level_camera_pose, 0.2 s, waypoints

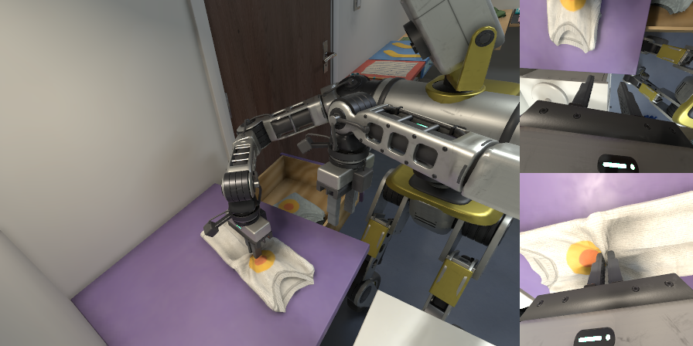R -96 562 458, 1 100 -1, -66 1 75, 7. L 105 418 416, -8 99 -7, 75 11 65, 44. Base. Camera 719, -9 58 81, 99 15 0
R476641365501600499434501575007 L526604354492599493575511565044 B500500500

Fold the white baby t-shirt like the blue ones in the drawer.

R476641365501600500434501575008
